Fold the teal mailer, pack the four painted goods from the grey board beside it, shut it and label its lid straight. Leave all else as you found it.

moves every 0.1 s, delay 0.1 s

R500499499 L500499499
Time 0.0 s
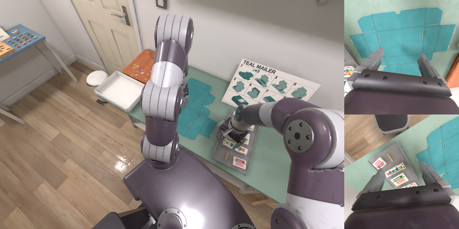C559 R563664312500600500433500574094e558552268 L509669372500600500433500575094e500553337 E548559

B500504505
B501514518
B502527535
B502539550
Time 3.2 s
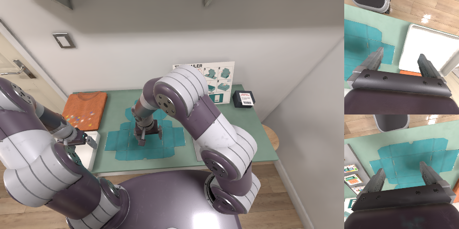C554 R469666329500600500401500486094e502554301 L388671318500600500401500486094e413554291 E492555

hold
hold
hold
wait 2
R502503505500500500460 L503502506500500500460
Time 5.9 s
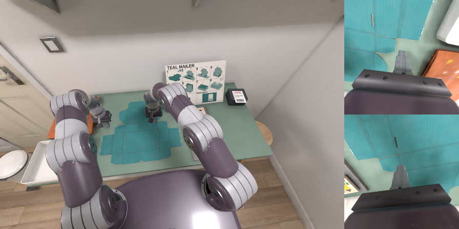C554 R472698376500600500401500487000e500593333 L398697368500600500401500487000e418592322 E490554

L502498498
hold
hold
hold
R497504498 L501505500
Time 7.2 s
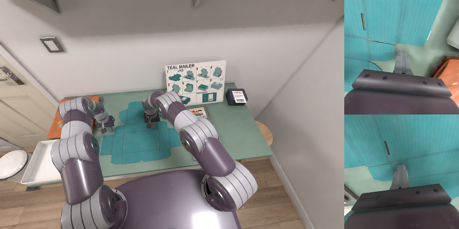C554 R468710374500600500401500487000e497604333 L399709367499600500401499488000e417601323 E490554

R501503499 L501502500
R501503499 L501502500
R501502499
L501500499
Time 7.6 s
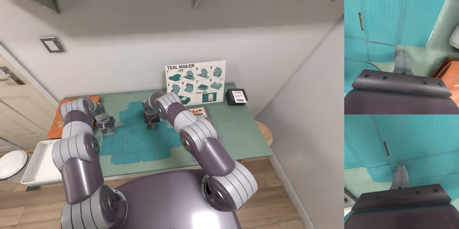C554 R467711375500600500401500487000e496605333 L399711368499600500401499488000e417603324 E490554

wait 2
L503499500500499500500
L505498500
L506498500
L506499501
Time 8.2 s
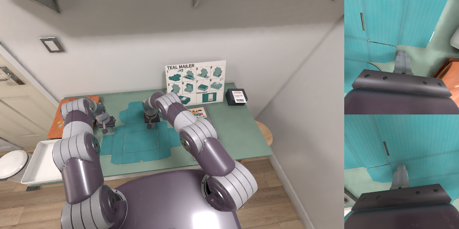C554 R467711375500600500401500487000e496605333 L400711368499600500401499487000e418602324 E490554

L506498500
L505496500
L504494500
R501503499 L504492499
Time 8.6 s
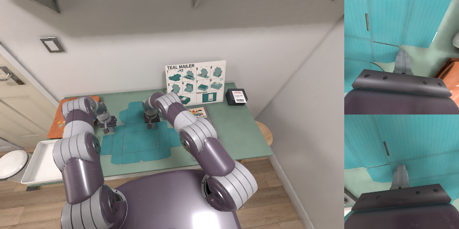C554 R468711375500600500401500487000e497605333 L402710368499600501401499487000e419601324 E490554

L506488499
L507486500
L510484500
L513483501
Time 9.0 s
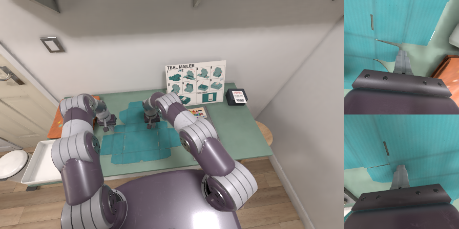C554 R468711375500600500401500488000e497606333 L403706369499600501401499487000e420597324 E490554

L516483501
L519486501
L522490502
L525494503
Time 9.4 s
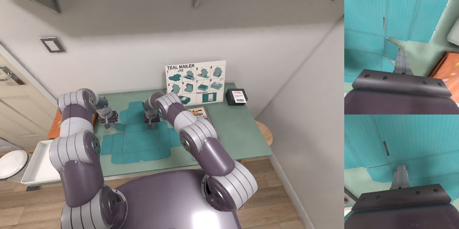C554 R468711375500600501401500488000e497606334 L408698369498600501401499487000e424590324 E490554

L526498503
L526502502
L525507503500500499500
L523511503
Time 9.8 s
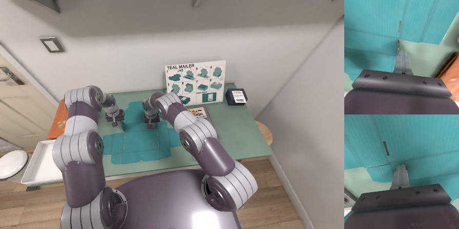C554 R467711375500600500401500487000e496606333 L418697370499600500401499487000e430589325 E490554

L519516502
L515519501
L509518500
L505514500
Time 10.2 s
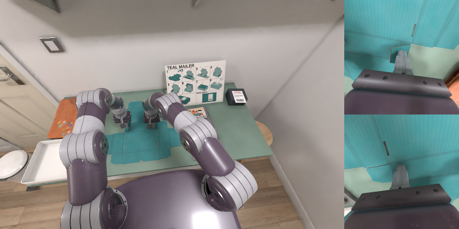C554 R467711375500600500401500487000e496606333 L427704372500600500401500487000e434594327 E490554

L502509499
L500506499
L500503499
L500502500
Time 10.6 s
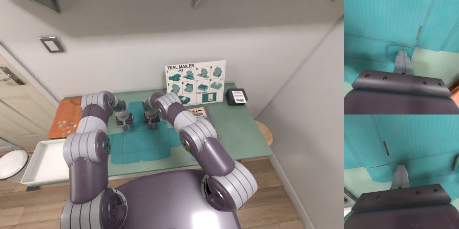C554 R467711375500600500401500487000e496606333 L428709372500600500401500487000e435598328 E490554

hold
hold
L500494499
L499483499
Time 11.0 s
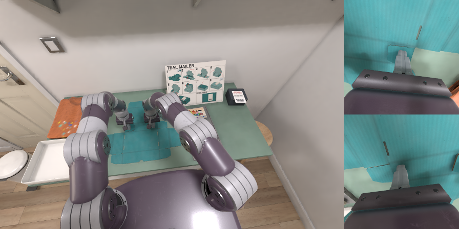C554 R467711375499600501401500487000e496606334 L428709372500600500401500487000e435598328 E490554

L498469499
R501501499 L498460498
R501495499 L498466494
R501488497 L498480489
